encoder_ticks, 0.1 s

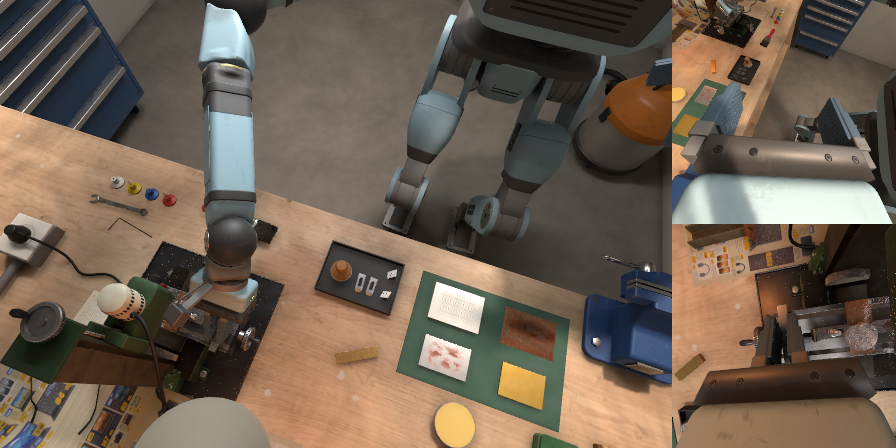R joints 75 41 -91 64 -122 38 40, 847 -404 103, 68 0 -74, 0 -100 0, 11. L joints 33 25 -17 139 -101 81 -6, 406 106 385, 20 -90 -37, -98 -21 -1, 94. Torso joints 389. Camera 880 -189 763, -39 -13 -91, -34 94 1
2898,2510,1010,2774,655,2480,2500,11,2422,2328,1860,3633,893,2969,1985,94,389

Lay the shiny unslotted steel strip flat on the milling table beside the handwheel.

2895,2509,1010,2771,655,2477,2499,0,2422,2328,1860,3633,893,2969,1985,94,389
